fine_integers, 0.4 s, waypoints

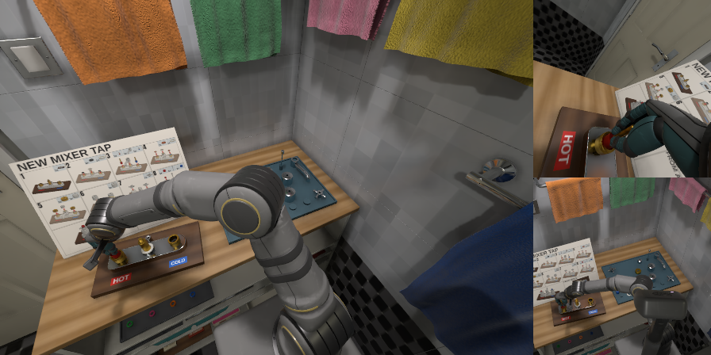R 444 372 88, 0 0 -100, 72 70 0, 2, tips 13 32 104, 19 46 105, 5 47 104. Base. Camera 12 122 624, 65 -32 -69, -45 -90 0
44395,37189,8800,-12244,-28893,-52,162,1289,3207,10381,1926,4587,10486,544,4671,10412,0,0,0

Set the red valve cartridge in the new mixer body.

44395,37067,6595,-12257,-28888,-3,41,1284,3683,10308,1913,4553,10480,540,4596,10465,6,-17,-3
